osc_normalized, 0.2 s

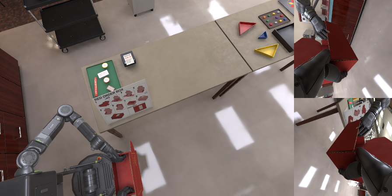R 466 -115 131, 60 -1 -80, 1 100 0, 4, tips 14 37 124, 20 56 124, 5 56 124, -12 58 121, -27 57 109. L 462 133 132, 61 0 -79, -1 100 0, 5, tips 13 -35 124, 21 -55 125, 4 -56 124, -12 -57 122, -28 -57 109. Base. Camera 673 73 1309, 6 35 -94, 97 -25 -3

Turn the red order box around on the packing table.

[-0.003, 0.001, 0.002, 0.000, 0.000, 0.000, 1.00, -0.003, -0.006, 0.003, 0.002, 0.006, 0.002, -0.001, 0.007, 0.001, 0.000, 0.000, 0.000, 0.000, 0.000, 0.000, -0.003, 0.001, 0.001, 0.000, 0.000, 0.000, 1.00, 0.000, 0.000, 0.000, 0.000, 0.000, 0.000, 0.000, 0.000, 0.000, 0.000, 0.000, 0.000, 0.000, 0.000, 0.000, -0.299, 0.214, -0.126]
